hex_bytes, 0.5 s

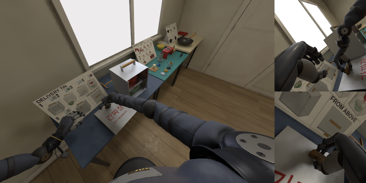R -265 697 453, -2 100 1, -78 -2 62, 20, tips 15 28 124, 24 64 125, 7 62 126, -10 41 66, -21 39 60. L -352 550 265, 25 64 73, -21 77 -60, 22, tips 15 -28 124, 21 -66 125, 4 -65 125, -13 -65 121, -27 -67 109. Base. Head -16 48. Camera 732, 0 74 67, 100 0 0

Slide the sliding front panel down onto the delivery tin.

800800800800800800FFF8028487F57F67BF7F88017D27F6800800800800800800800800800800800800C3B800800800800800800800800800800800800800800800800800800800800
